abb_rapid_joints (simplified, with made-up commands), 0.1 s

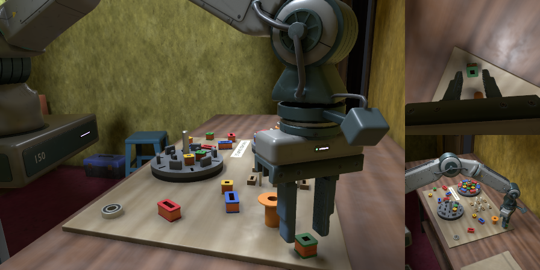R joints 19 62 -15 60 15 60 37, 663 -291 842, 0 0 -100, -94 -33 0, 35. Torso joints 517. Camera 579 -613 1042, -10 96 -25, 99 9 -5
MoveAbsJ [18.7,62.4,-15.0,59.7,15.4,59.8,37.0], v10, fine, tool0;
g_MoveTo 34.8;
Set_torso [516.9];

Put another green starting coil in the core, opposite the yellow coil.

MoveAbsJ [18.7,63.3,-14.8,59.7,15.4,59.0,36.6], v80, fine, tool0;
